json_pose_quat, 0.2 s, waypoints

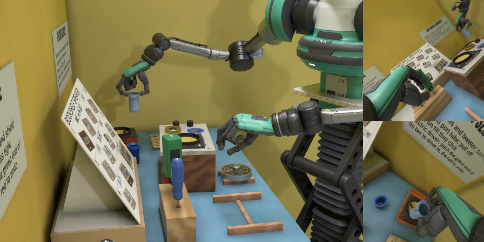R 440 -551 207, 2 1 -100, 91 -42 1, 26, tips 17 19 107, 16 75 108, 6 45 63, -10 43 56, -22 42 51. L 451 16 191, 41 -43 -81, -56 58 -59, 10, tips 15 -34 125, 24 -60 126, 6 -59 126, -10 -40 66, -22 -39 60. Base. Camera 1107 858 593, -50 -81 -30, -85 53 -2
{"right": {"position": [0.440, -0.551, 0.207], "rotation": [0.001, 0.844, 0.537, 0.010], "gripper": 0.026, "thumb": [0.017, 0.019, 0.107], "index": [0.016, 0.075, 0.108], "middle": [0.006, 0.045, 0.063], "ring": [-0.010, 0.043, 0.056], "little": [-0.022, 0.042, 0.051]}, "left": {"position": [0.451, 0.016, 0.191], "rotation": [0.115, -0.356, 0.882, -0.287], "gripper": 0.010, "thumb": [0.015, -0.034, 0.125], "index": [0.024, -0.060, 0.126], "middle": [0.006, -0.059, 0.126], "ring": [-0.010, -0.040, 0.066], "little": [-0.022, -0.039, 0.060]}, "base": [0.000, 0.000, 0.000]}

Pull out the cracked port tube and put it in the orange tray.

{"right": {"position": [0.458, -0.604, 0.200], "rotation": [0.010, 0.881, 0.473, 0.007], "gripper": 0.011, "thumb": [0.017, 0.030, 0.104], "index": [0.018, 0.063, 0.104], "middle": [0.006, 0.044, 0.063], "little": [-0.021, 0.042, 0.051]}, "left": {"position": [0.451, 0.016, 0.190], "rotation": [0.114, -0.356, 0.882, -0.287], "gripper": 0.011}}
